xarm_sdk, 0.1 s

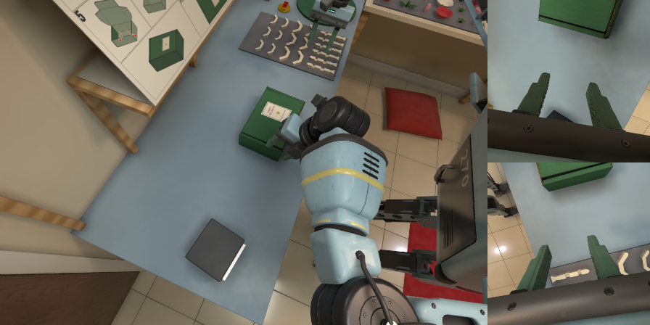R 529 -374 203, 3 25 -97, 100 -10 1, 50. L 537 33 186, 42 -4 -91, -90 9 -42, 50. Base. Camera 551 343 726, 10 -40 -91, -94 -35 5
right.set_servo_cartesian([528.8, -374.2, 202.9, 179.6, -14.9, 84.5])
right.set_gripper_position(384)
left.set_servo_cartesian([537.0, 32.6, 185.9, -155.4, 0.2, -95.8])
left.set_gripper_position(388)
base.move(0.0, 0.0, 0.0)

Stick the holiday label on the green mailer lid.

right.set_servo_cartesian([528.8, -375.2, 202.9, 179.6, -14.8, 84.5])
left.set_servo_cartesian([535.0, 32.6, 185.9, -155.4, 0.2, -95.8])
base.move(0.0, -0.1, 0.0)
